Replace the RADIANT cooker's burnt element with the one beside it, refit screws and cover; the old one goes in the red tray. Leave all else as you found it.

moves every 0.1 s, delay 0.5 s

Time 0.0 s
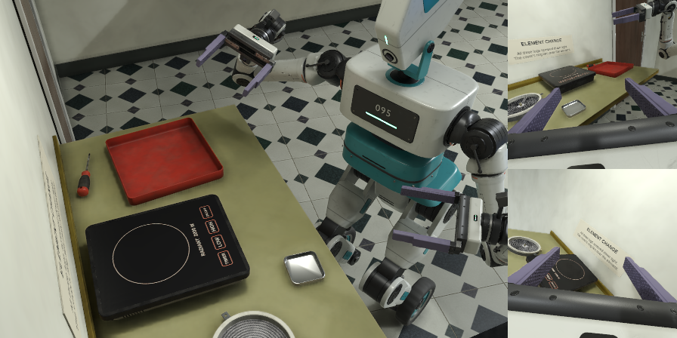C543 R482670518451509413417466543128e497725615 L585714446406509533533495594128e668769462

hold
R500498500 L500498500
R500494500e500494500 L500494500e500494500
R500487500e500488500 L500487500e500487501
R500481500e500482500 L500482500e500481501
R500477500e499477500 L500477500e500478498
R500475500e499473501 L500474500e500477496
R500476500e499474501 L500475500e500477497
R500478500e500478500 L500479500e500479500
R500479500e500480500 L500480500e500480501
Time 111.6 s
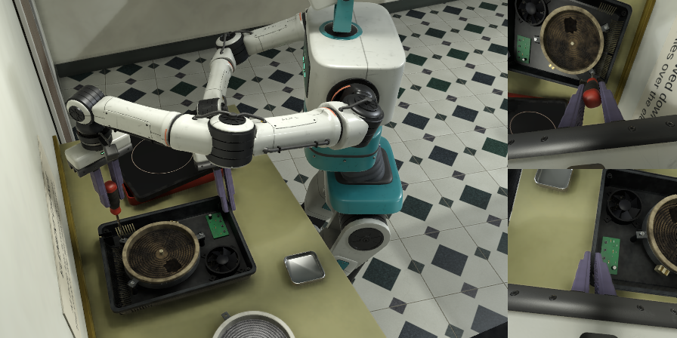C543 R486748479516587453406499466008e487687585 L421711453500600500428500431027e492645427

hold
L501496500500503500500
L502493499500508500500
L503493497500518500500
L506496495500528500500
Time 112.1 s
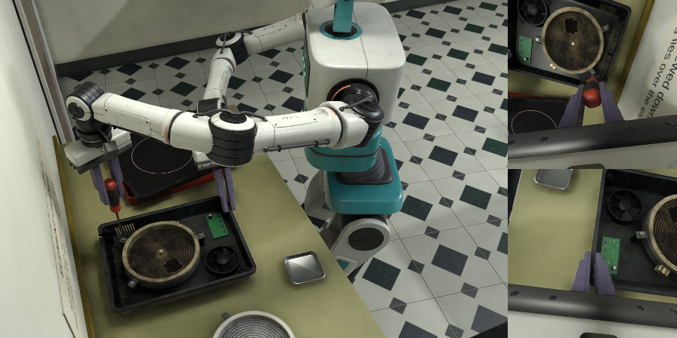C543 R486748479516587453406499466008e487687585 L421710453500600500428500431027e492645427

L508499494500538500500
L509500493500546500500
L510500492500550500500
L510499491500551500500e509500488
L509499491500552500500e508499490
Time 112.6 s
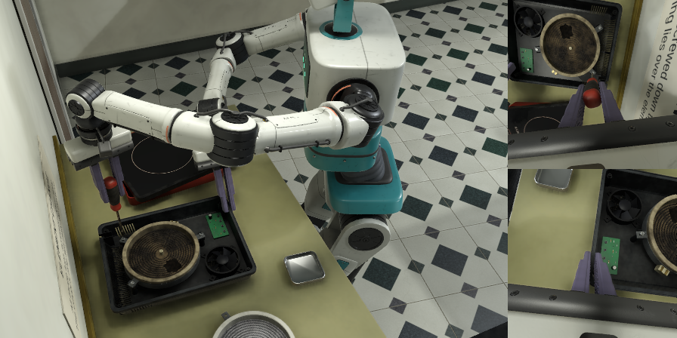C543 R486748479516587453406499466008e487687585 L422708452500600500412500452027e493644425

L507499491500552500500
L506500490500552500500
L506500490500552500500
L505499489500552500500
L504499489500552500500
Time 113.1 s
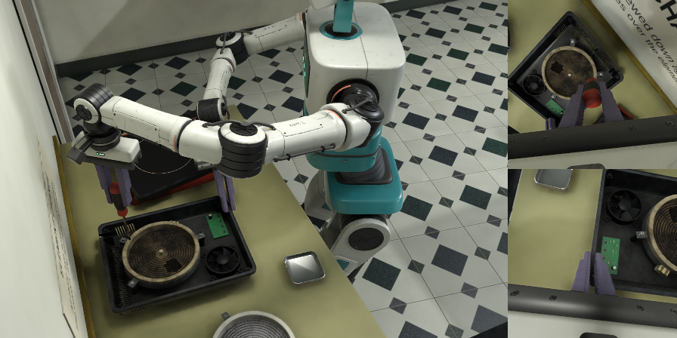C543 R486748479516587453406500466008e487687585 L427707447500600500409500542027e497645419

L503499489500552500500
L502500489500552500500
L502500488500552500500e505500495
L501499488500552500500
L501498489500552501500
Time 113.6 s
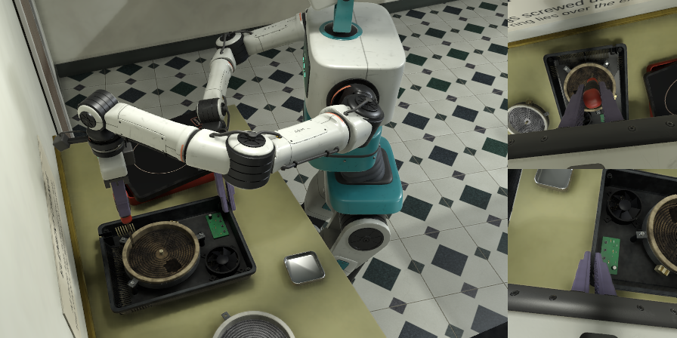C543 R486748479516587453406500466008e487687585 L430707441500600500485500599027e500647414

L502500488500552500500
L502500488500553500500
L501499488500553500500
L501499488500552500500
L501500488500552500500
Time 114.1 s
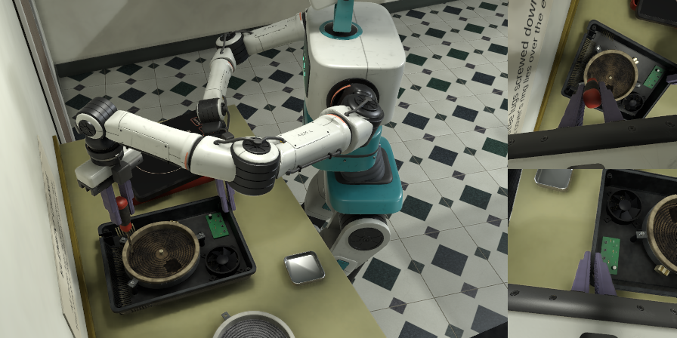C543 R486748479516587453406500466008e487687585 L431707435500600500575500567027e502648412

L501500488500552500500e503499498
L501499488499552500500e503498498
L502498489499551500500e502500498
L502499489500548500500e501501498
L501500490500541500500e502501498
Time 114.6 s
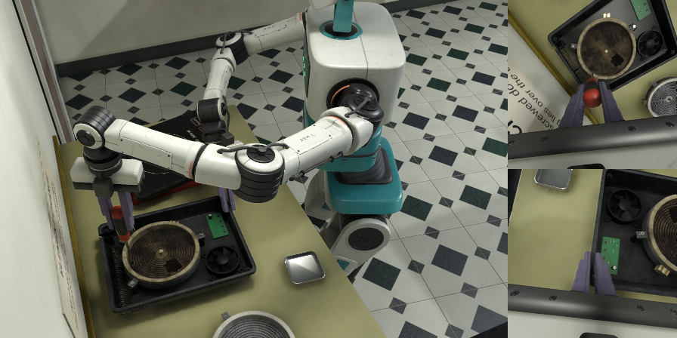C543 R486748479516587453406500466008e487687585 L431707428500600501596500474027e504650410

L501501492500533500500
L501505496500521500500
L500509498500510500500
L500507500
hold
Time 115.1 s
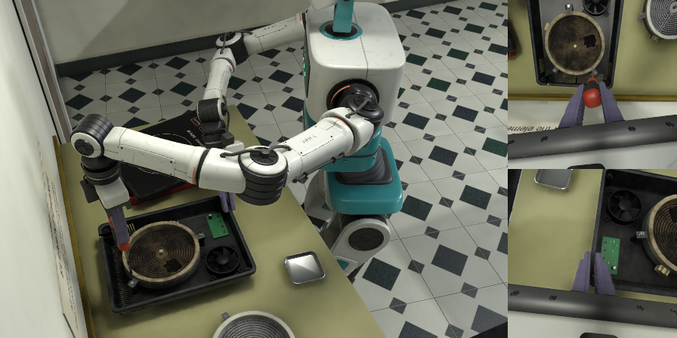C543 R486748479516587453406500466008e487687585 L432707422500600500539500408027e505650408

hold
hold
L500503500
L500506500
L500508500
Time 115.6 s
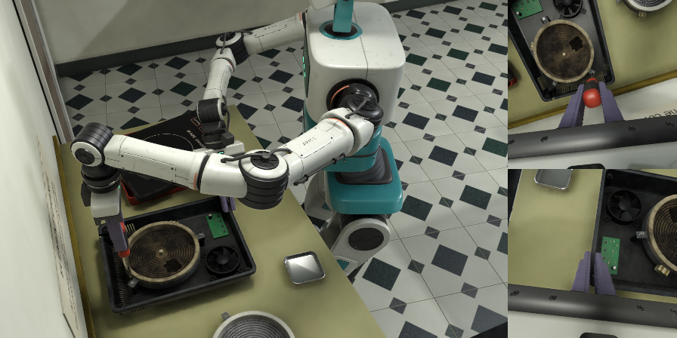C543 R486748479516587453406500466008e487687585 L432710420500600500519500402027e505652408

L500508500500497501500
L500505500500478501500
L500503500500459500500
L499503499500450500500
L500503499500448500500
L500503499500447500500e500498500
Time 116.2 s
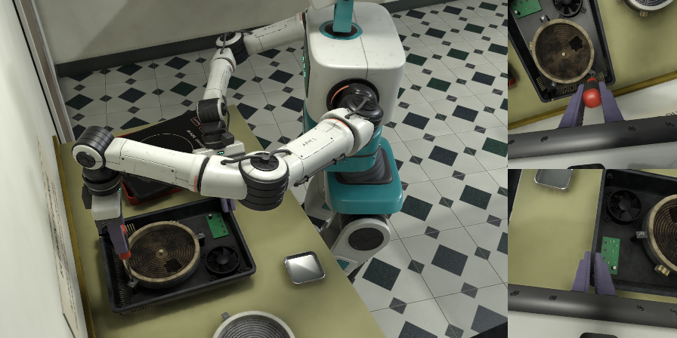C543 R486748479516587453406500466008e487687585 L432713420500600500520500402027e506653407

L500503500500447500500
L500503500500448500500
L500503500500448500500
L500503499500448500500
L500503500500448500500
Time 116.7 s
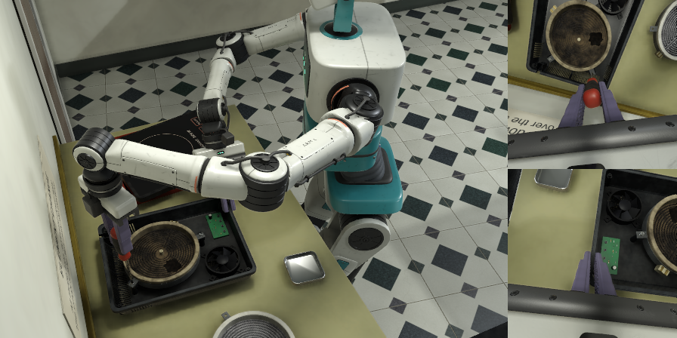C543 R486748479516587453406499466008e487687585 L432713420500600500584500446027e506653407

L500503500500447500500e501497500
L500503500500447500500
L500503500500448500500
L500503500500448500500
L501503500500448500500
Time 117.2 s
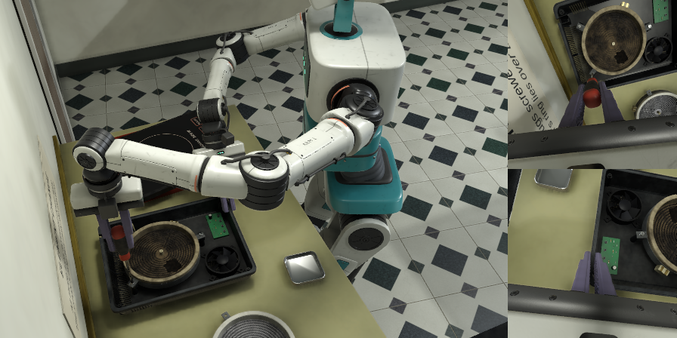C543 R486748479516587453406499466008e487687585 L432713420500600500592500540027e506652407

L501503500500448500500
L500503500500448500500
L500503500500447500500
L500503500500447500500e503498499
L500503500500448500500
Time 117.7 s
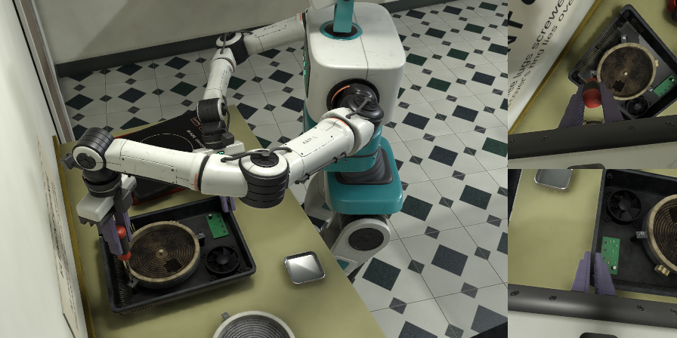C543 R486748479516587453406499466008e487687585 L432713420500600500517500599027e506651408

L500503500500448500500
L500503500500448500500
L500503500500448501500
L500503500500447500500e503498499
L500503500500447500500
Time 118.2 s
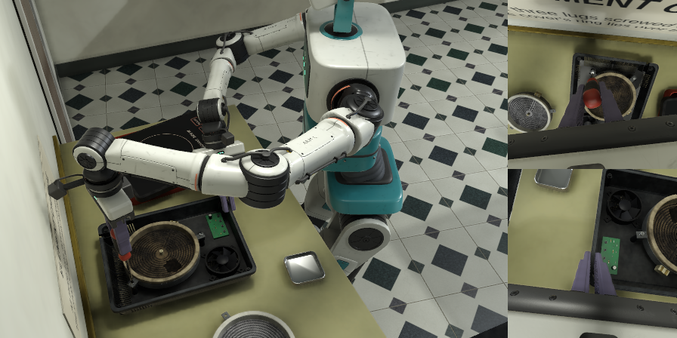C543 R486748479516587453406499466008e487687585 L432713420500600500427500569027e506651408

L500503500500448500500
L500503500500448500500
L500503500500451500500
L500503500500469500500
hold
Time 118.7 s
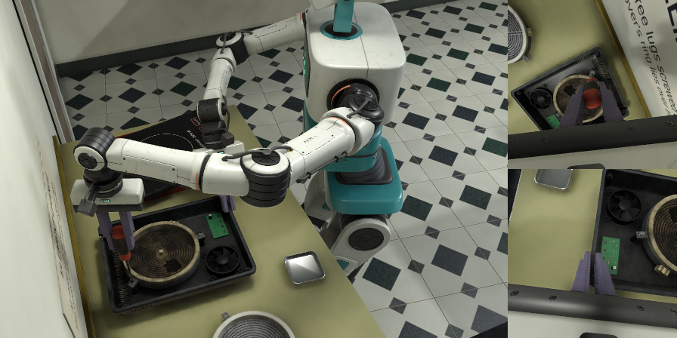C543 R486748479516587453406499466008e487687585 L432713420500600500403500477027e506650407

hold
hold
L500499500500506500500
L500495500500515500500e500495501
L500494500500531500500
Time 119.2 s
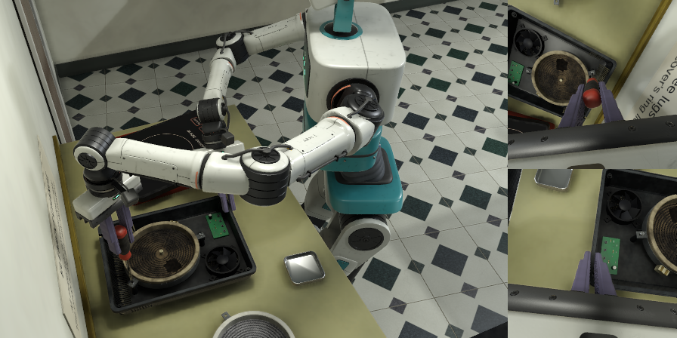C543 R486748479516587453406499466008e487687585 L432713420500600500445500417027e506650407

L500496500500546500500
L500499500500554500500
L500500500500555501500
L500500500500555500500
L500500500500555500500
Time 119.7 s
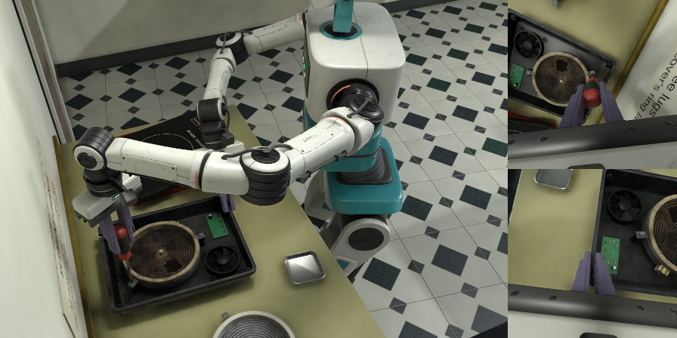C543 R486748479516587453406499466008e487687585 L432712420500600500432500427027e506649408

L500499500500555500500
L500499500500555501500e502498499
L500500500500555501500
L500499500500555500500
L500500500500555499500
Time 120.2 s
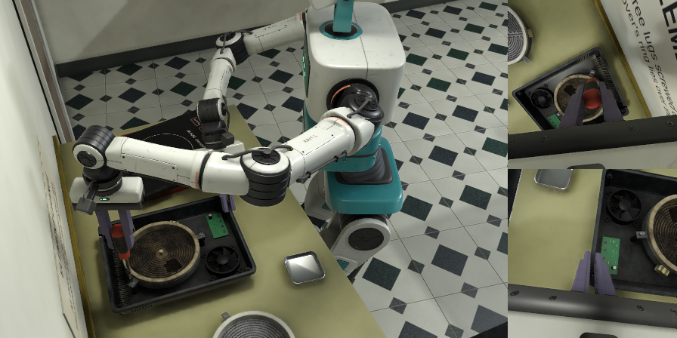C543 R486748479516587453406499466008e487687585 L432711420500600500402500519027e506650408

L500500500500555500500
L500499500500555500500
L501499500500555500500
L500500500500555500500
L500500500500555500500e501498500
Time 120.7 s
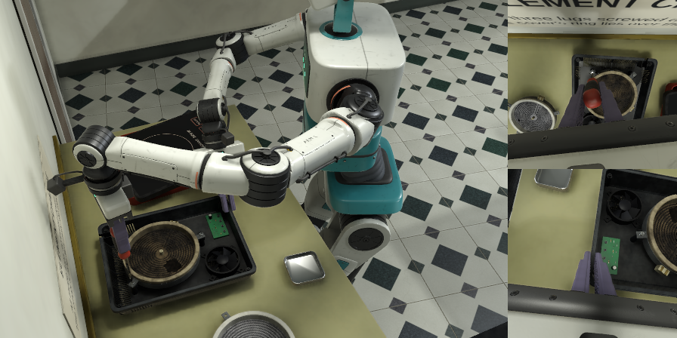C543 R486748479516587453406500466008e487687585 L432711420500600500468500595027e506651408

L500499500500555500500
L500499501500555500500
L500500501500555500500
L500500500500555500500
L501500500500555500500
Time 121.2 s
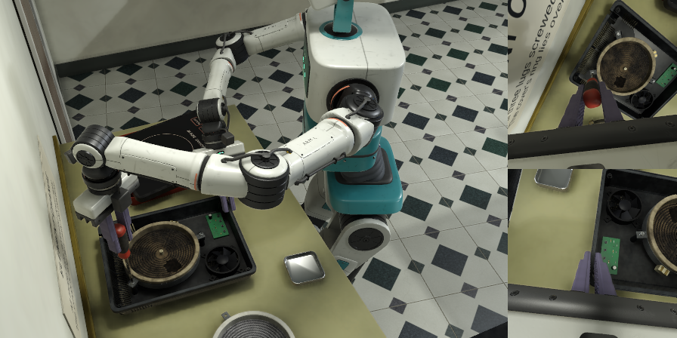C543 R486748479516587453406500466008e487687585 L432712420500600500566500575027e506651408

L501501500500551500500
L500504500500532499500
L500506500500510499500
L500505500500495500500
L501503500500485500500
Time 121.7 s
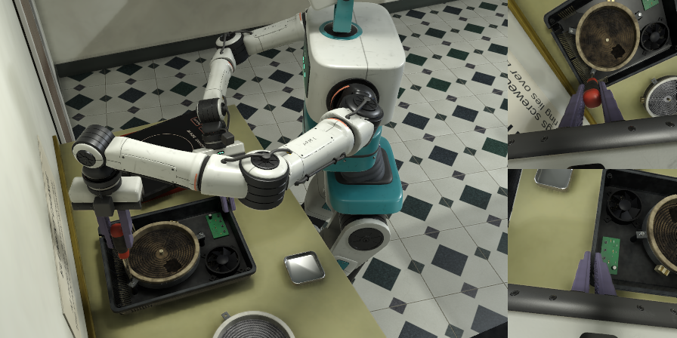C543 R486748479516587453406500466008e487687585 L432712420500600500598500481027e506652407

L500503500500469500500e501496500
L500503500500453500500
L500503500500445500500
L500503499500444500500
L500503499500444500500
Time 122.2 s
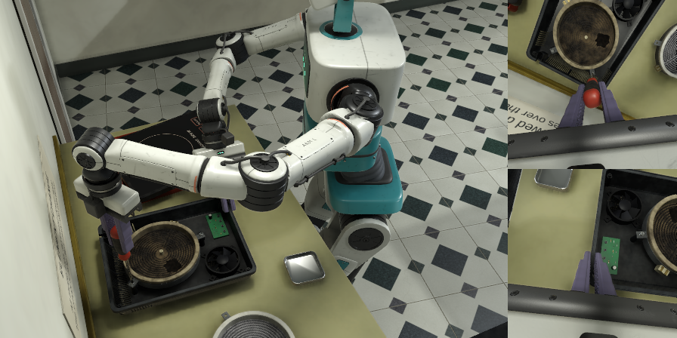C543 R486748479516587453406500466008e487687585 L432713420500600500587500451027e505653407

L500503500500444500500
L501503500500444500500
L501503500500444500500
L500503500500444500500e501497500
L500503500500443500500
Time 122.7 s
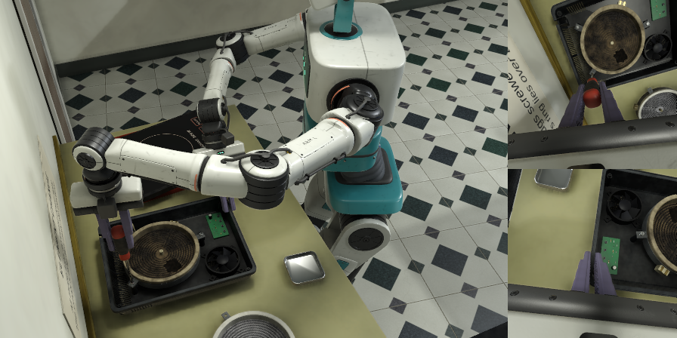C543 R486748479516587453406499466008e487687585 L432713420500600500593500538027e506652408

L500503500500443500500
L500503500500444500500
L500503500500444500500
L500503500500444500500
L500503500500444500500
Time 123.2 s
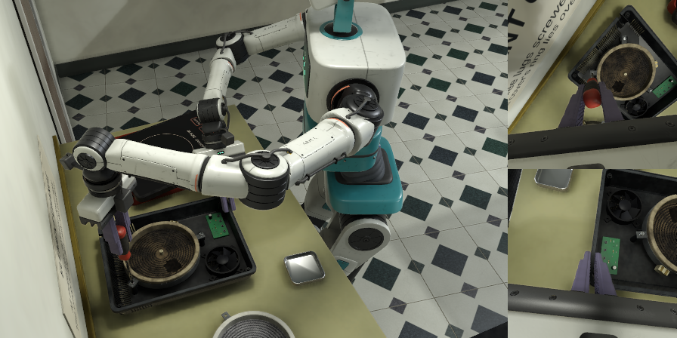C543 R486748479516587453406499466008e487687585 L432713420500600500514500599027e506651408

L500503500500444500500e503498499
L500503500500444500500
L500503500500444500500
L500503501500444500500
L500503500500443500500
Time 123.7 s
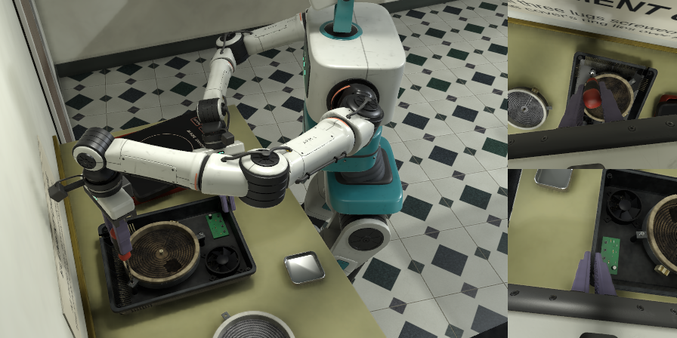C543 R486748479516587453406499466008e487687585 L432713420500600500421500562027e506651408

L500503500500443500500e501497500
L500503500500448500500
L500503500500467500500
hold
hold
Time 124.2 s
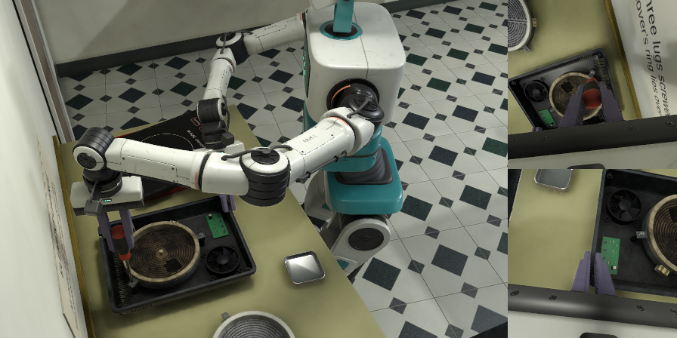C543 R486748479516587453406499466008e487687585 L432713420500600500407500463027e506650408

hold
L500499500500505500500
L500495500500514500500
L500494500500531500500
L500496500500546501500
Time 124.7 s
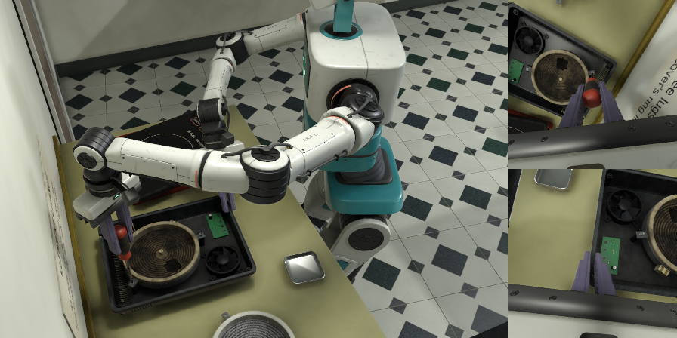C543 R486748479516587453406499466008e487687585 L432713420500600500445500417027e506649408

L500499500500553501500
L501500500500555500500
L501500500500555500500e500499500
L500500500500555500500
L500499501500555500500
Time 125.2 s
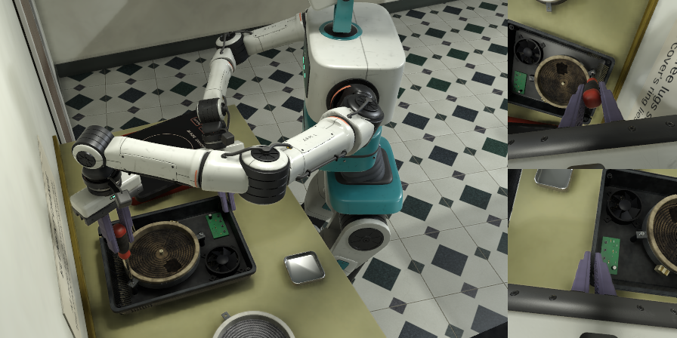C543 R486748479516587453406499466008e487687585 L432711420500600500420500440027e506649408

L500500500500555500500
L500500500500555501500
L500499500500555501500
L500499500500555500500
L500500500500555500500e499498501
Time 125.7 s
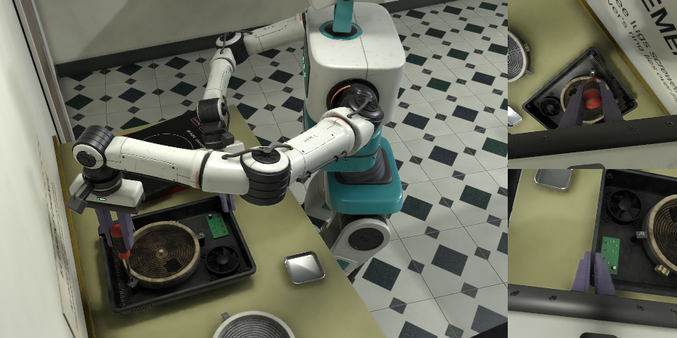C543 R486748479516587453406499466008e487687585 L432711420500600500408500539027e506650408

L500500500500555500500
L500499500500555500500
L500499500500555500500
L500500500500555500500
L500500500500555500500
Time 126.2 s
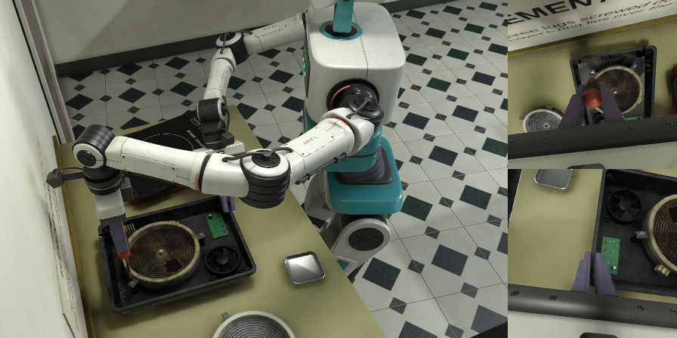C543 R486748479516587453406500466008e487687585 L432711420500600500488500599027e506651407

L500499500500555500500
L500499500500555500500
L500500500500555500500e501497500
L501501500500555500500
L500500501500551500500
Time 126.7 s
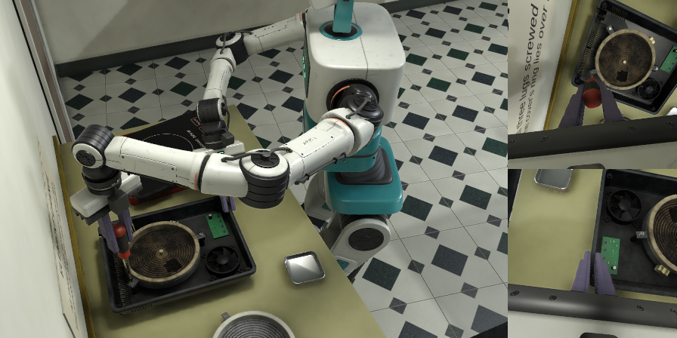C543 R486748479516587453406500466008e487687585 L432711420500600500580500560027e506652408

L500504501500532500500
L500507500
L501505500500496500500
L500503500500485500500
L500503500500468500500
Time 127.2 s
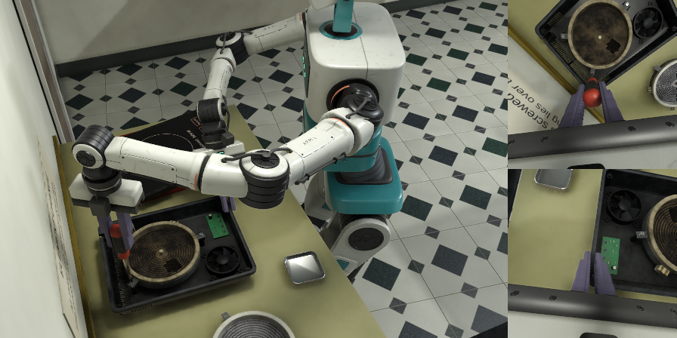C543 R486748479516587453406500466008e487687585 L432711420500600500592500462027e506652407

L500503499500453500500
L500503499500446500500
L500503499500444500500
L500503500500443500500
L501503500500443500500e502498499
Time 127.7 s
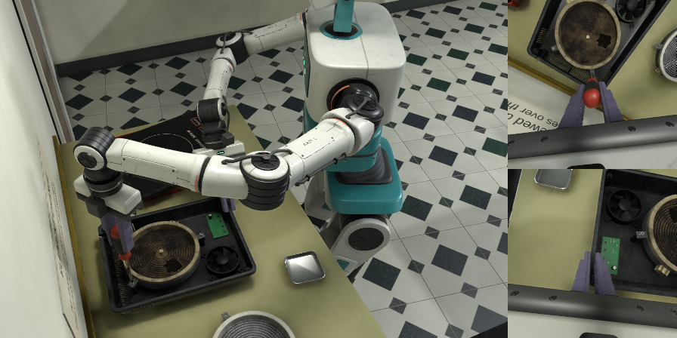C543 R486748479516587453406499466008e487687585 L432713420500600500592500460027e506652407

L501503500500444500500
L500503500500444500500
L500503500500444500500
L500503500500444500500
L500503500500444500500e501497500
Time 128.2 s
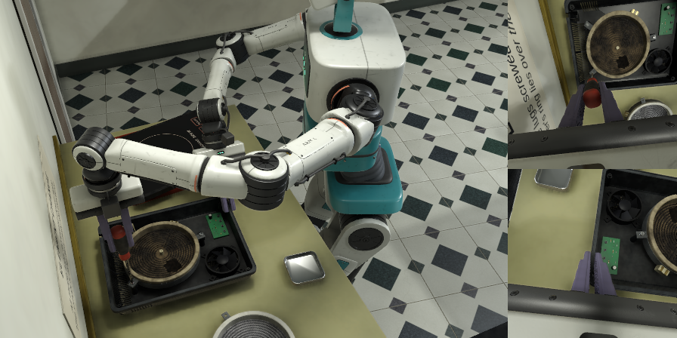C543 R486748479516587453406499466008e487687585 L432713420500600500583500556027e506652407

L500503500500444500500
L500503500500444500500
L500503500500444500500
L500503500500443501500
L500503500500443501500
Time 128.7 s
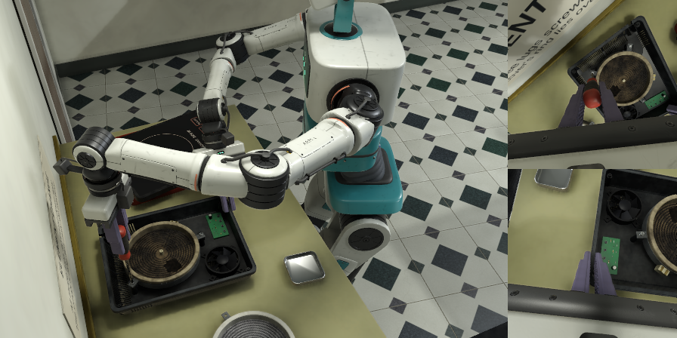C543 R486748479516587453406499466008e487687585 L432713420500600500493500600027e506651408

L500503500500444500500
L500503500500444500500e501497500
L500503500500444500500
L500503500500444500500
L500503500500444500500
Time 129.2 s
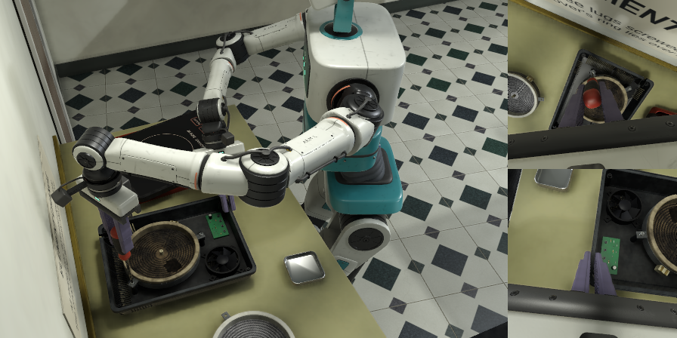C543 R486748479516587453406499466008e487687585 L432713420500600500410500544027e506651407

L500503500500448500500
L500503500500467500500
L500503500500487500500
hold
hold
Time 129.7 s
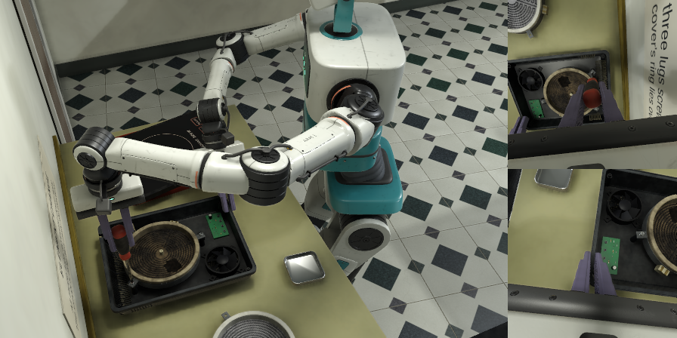C543 R486748479516587453406499466008e487687585 L432712420500600500417500444027e506650408

L500499500500506500500
L500495500500515500500
L500494500500531500500
L500497500500546500500e502498500
L500500500500553500500
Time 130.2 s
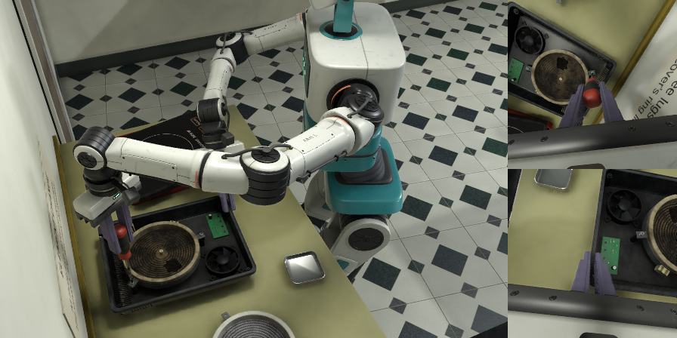C543 R486748479516587453406499466008e487687585 L432712420500600500445500417027e506650408

L500499500500555500500
L501499500500555500500
L501500500500555501500
L500500500500555501500
L500499500500555500500
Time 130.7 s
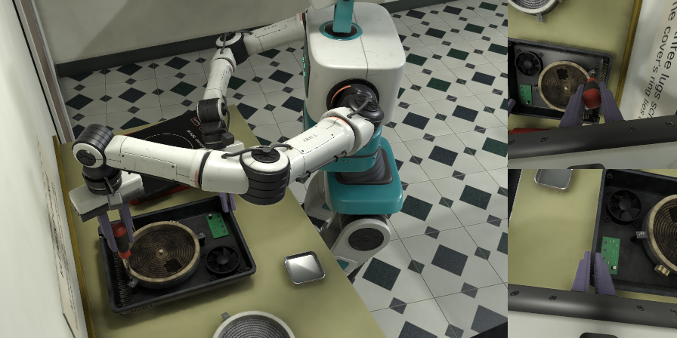C543 R486748479516587453406499466008e487687585 L432711420500600500409500458027e506649408

L500499500500555500500e499498501
L500500500500555500500
L500499500500555500500
L500500500500555500500
L500499500500555500500
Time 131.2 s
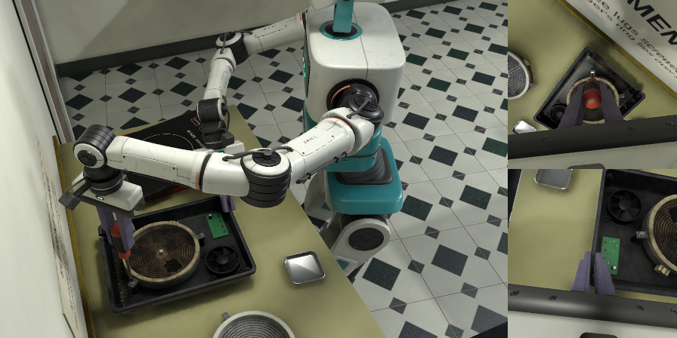C543 R486748479516587453406499466008e487687585 L432711420500600500418500558027e506651407

L500500500500555500500
L500500500500555500500
L500500500500555500500e501497500
L500499500500555500500
L500499500500555500500
